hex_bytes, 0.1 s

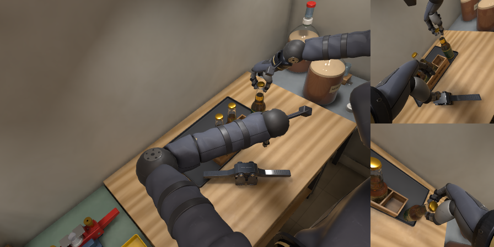R 204 715 805, 0 100 0, -68 0 74, 23, tips 15 24 125, 24 62 126, 6 61 126, -10 40 66, -21 39 60. L 159 711 554, 9 100 4, 27 1 -96, 49, tips 15 -15 125, 24 -79 126, 6 -79 125, -10 -40 66, -21 -39 60. Camera 944, -10 74 67, 99 13 0

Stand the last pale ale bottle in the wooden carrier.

800800800800800800F4280C8A07B37F37B67D98007BF7DA8008007E67F88007DF8008008008008008007D9800800800800800800800800800800800800800800800
